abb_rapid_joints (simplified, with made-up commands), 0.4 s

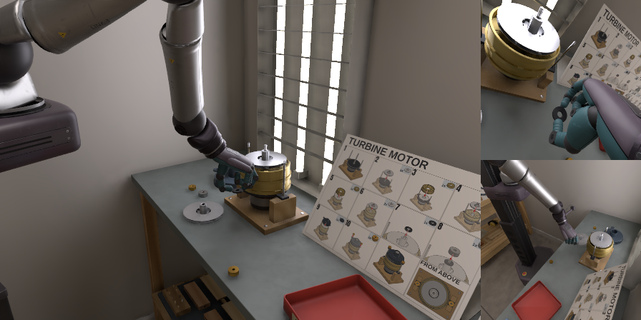R joints 58 70 37 114 34 -46 -51, 475 -200 142, 1 0 -100, 78 -62 0, 12, tips 18 27 107, 18 65 108, 7 44 64, -10 41 58, -22 41 52. Torso joints 903. Base. Camera -192 -754 572, 72 59 -37, 63 -78 -1
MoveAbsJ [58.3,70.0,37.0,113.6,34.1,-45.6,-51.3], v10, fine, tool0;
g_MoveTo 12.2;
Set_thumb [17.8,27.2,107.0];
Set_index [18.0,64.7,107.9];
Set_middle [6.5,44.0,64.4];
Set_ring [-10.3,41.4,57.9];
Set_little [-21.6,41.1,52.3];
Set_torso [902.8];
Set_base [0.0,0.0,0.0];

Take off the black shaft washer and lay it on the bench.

MoveAbsJ [66.0,84.0,30.0,114.1,14.9,-53.1,-43.0], v300, fine, tool0;
g_MoveTo 0.0;
Set_thumb [17.5,29.3,105.0];
Set_index [17.9,60.8,106.1];
Set_ring [-10.6,41.7,57.7];
Set_little [-21.1,41.1,52.2];
Set_base [-0.2,0.1,0.0];
